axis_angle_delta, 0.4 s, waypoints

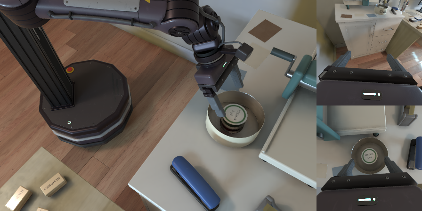R 552 -612 111, 36 -34 -87, -69 -72 0, 92. L 406 73 106, 32 -81 -49, -93 -38 3, 110. Camera 344 -953 660, 4 54 -84, 98 -17 -6

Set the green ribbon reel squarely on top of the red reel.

right position: -1.2 1.1 4.8; rotation: 0.49 0.56 -0.67 0.2; gripper: 11.0
left position: 0.0 0.0 0.0
